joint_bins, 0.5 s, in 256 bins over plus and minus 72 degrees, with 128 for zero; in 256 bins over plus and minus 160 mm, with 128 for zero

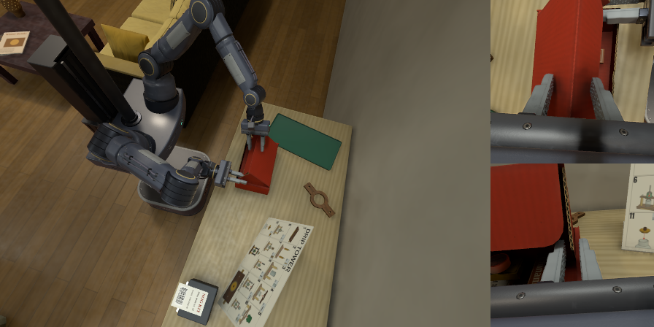R joints 15 73 12 120 -9 -97 146, 540 -141 108, 100 1 -8, 1 -100 0, 16. L joints -11 47 7 89 0 31 100, 557 -12 175, 20 -46 -86, -97 -1 -22, 45. Torso joints 566. Base. Camera 590 -475 1027, -7 40 -91, 97 24 4

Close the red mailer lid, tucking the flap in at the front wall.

146 120 120 147 106 121 123 83 128 125 127 144 125 102 125 101 127 128 128 128
